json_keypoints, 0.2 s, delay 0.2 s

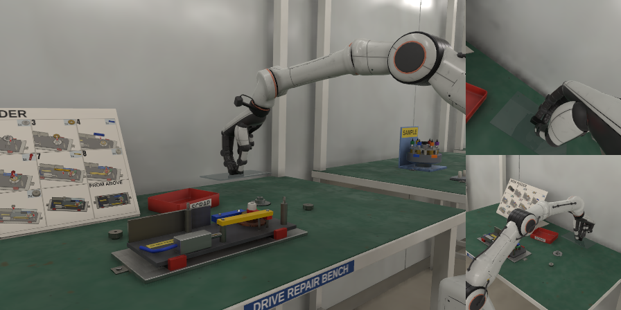R 826 322 82, -1 0 -100, 94 33 -1, 8, tips 22 51 176, 33 81 178, 10 81 178, -14 61 79, -31 59 73. Camera -282 726 259, 94 -33 -12, -33 -94 0
{"arm": {"points": [827.6, 321.2, 202.0, 812.8, 316.9, 82.1, 839.2, 326.1, 81.8], "thumb": [21.9, 51.3, 176.2], "index": [33.4, 80.7, 177.8], "middle": [9.8, 80.5, 178.0], "ring": [-14.0, 61.2, 79.4], "little": [-31.1, 59.2, 72.5]}}

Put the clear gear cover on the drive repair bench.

{"arm": {"points": [826.9, 321.6, 168.6, 817.3, 319.0, 48.6, 836.2, 325.5, 48.6], "thumb": [23.8, 77.5, 166.6], "index": [30.9, 68.6, 172.8], "middle": [8.3, 66.6, 171.1], "ring": [-14.2, 61.6, 79.0], "little": [-30.3, 58.7, 72.9]}}
